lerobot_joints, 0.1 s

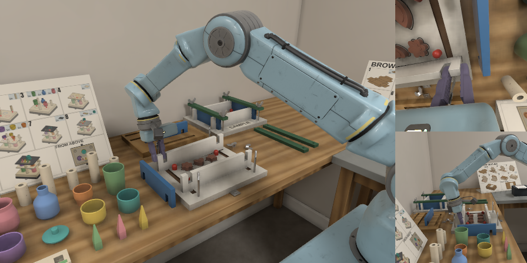R joints -22 56 -5 69 -15 81 -9, 625 206 863, -23 -3 -97, -2 100 -3, 17. Torso joints 498. Camera -42 525 1251, 75 -53 -39, -58 -82 -1
{"j1.pos": -21.9, "j2.pos": 56.2, "j3.pos": -5.4, "j4.pos": 69.0, "j5.pos": -15.4, "j6.pos": 81.1, "j7.pos": -9.3, "grip.pos": 23, "t1.pos": 497.8}

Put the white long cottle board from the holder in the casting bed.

{"j1.pos": -21.8, "j2.pos": 56.4, "j3.pos": -5.3, "j4.pos": 68.6, "j5.pos": -15.5, "j6.pos": 81.6, "j7.pos": -9.5, "grip.pos": 0, "t1.pos": 497.9}
